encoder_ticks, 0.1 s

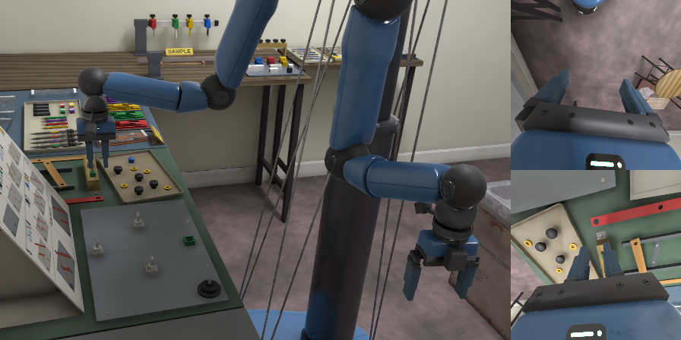R joints 14 12 90 0 -103 87, 496 -318 895, -1 1 -100, 98 -19 -1, 28. L joints 90 -10 123 0 -113 -20, 80 498 938, 0 0 -100, -94 34 0, 94. Torso joints 771. Base. Camera 835 1076 1604, -46 -77 -45, -88 48 7
2208,2185,3074,2052,881,3036,28,3072,1939,3444,2048,761,1819,94,771,0,0,2048

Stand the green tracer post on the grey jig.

2247,2209,3041,2048,891,2996,28,3072,1940,3443,2048,761,1819,94,770,0,0,2048
